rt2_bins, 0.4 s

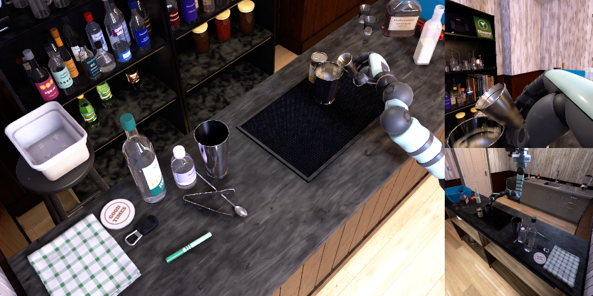R 541 -46 181, 75 -3 -66, 33 -85 42, 22, tips 14 26 124, 22 63 126, 5 62 125, -12 56 121, -30 57 109. Base. Camera 1 905 1088, 51 -38 -77, -67 -74 -8

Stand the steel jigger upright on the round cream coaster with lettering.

0 122 165 120 178 102 126 238 128 128 128 128 128 128 128 128 128 128 128 128 128 128 128 128 128 128
